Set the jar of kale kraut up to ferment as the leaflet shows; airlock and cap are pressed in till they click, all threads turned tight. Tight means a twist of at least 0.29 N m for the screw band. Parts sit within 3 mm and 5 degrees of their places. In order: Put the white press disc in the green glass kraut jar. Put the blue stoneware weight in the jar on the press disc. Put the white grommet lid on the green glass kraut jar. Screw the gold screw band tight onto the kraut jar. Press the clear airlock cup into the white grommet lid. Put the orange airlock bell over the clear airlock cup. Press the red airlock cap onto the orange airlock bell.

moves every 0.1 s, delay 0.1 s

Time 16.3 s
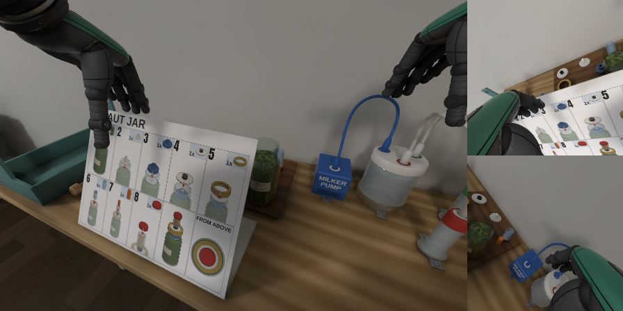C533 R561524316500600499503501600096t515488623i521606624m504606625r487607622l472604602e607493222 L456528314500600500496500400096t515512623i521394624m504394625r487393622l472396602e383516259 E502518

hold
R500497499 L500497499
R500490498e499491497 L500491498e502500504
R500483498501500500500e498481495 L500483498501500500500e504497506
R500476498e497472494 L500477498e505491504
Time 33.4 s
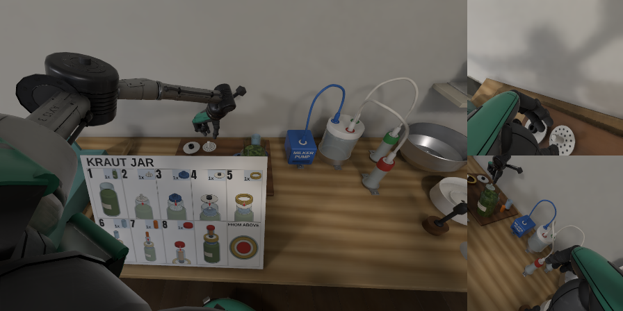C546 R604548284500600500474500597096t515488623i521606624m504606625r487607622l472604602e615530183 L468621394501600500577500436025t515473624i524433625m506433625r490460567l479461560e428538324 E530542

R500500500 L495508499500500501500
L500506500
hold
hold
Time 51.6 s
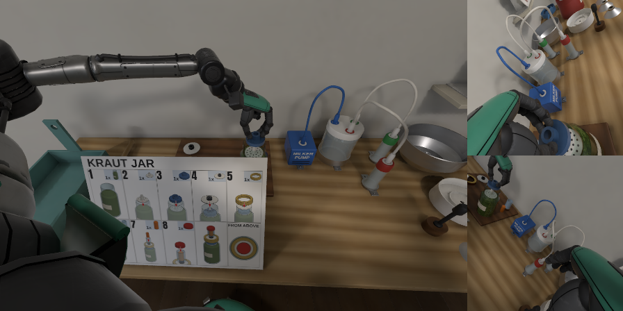C546 R604549284500600500474500597096t515488623i521606624m504606625r487607622l472604602e615530183 L508587352500600500406500466017t515469624i524435625m506438626r490457556l478458551e407528315 E530542

hold
L499500501
L499502502
L498504502
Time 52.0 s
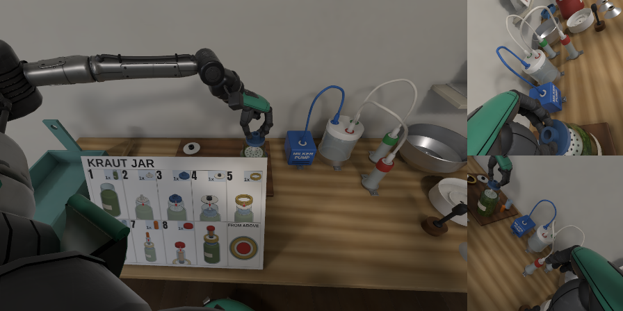C546 R604549284500600500474500597096t515488623i521606624m504606625r487607622l472604602e615530183 L508588352500600500406500466017t515469624i524435625m506438626r490457556l478458551e407528315 E530542

L499505501
L499506501e501498501
L499506500
L500505500
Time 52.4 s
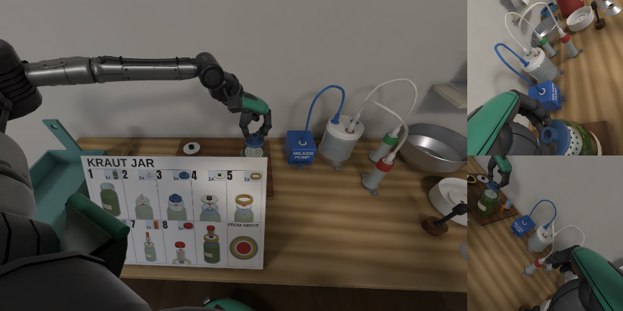C546 R604549284500600500474500597096t515488623i521606624m504606625r487607622l472604602e615530183 L507590353500600500406500466017t515469624i524435625m506438626r490457556l478458551e407527315 E530542

L500504499
L500505499
L499506499
L500506500
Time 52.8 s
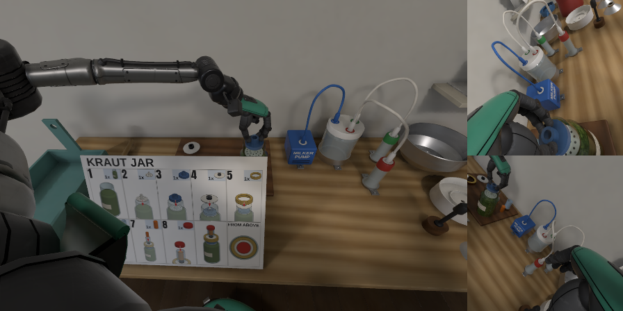C546 R604549284500600500474500597096t515488623i521606624m504606625r487607622l472604602e615530183 L508592352500600500406500466017t515469624i524435625m506438626r490457556l478458551e407528315 E530542

L500506501t501492498
L500505501
L500504501
L500503501
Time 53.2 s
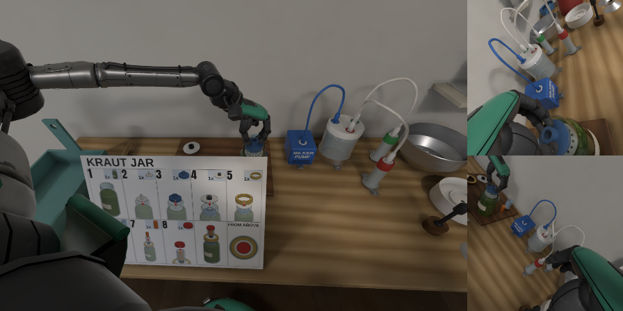C546 R604549284500600500474500597096t515488623i521606624m504606625r487607622l472604602e615530183 L508594353500600500406500466017t516469625i524435625m506438625r490457556l478458551e408528315 E530542

hold
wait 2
Lt499496499m500504498
Lt500499500i499500500m500501500
Lt500501500i500499500m500499500
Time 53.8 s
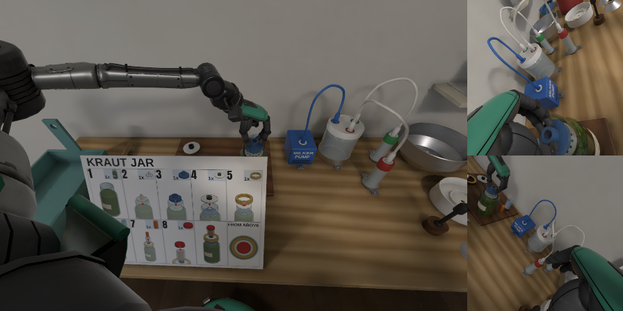C546 R604549284500600500474500597096t515488623i521606624m504606625r487607622l472604602e615530183 L508595353500600500406500466017t516470625i524435625m506438625r490457556l478458551e408529315 E530542

Lt500501500i500498500m500498500
hold
hold
Lt500501500m500498500r500502504l500501504
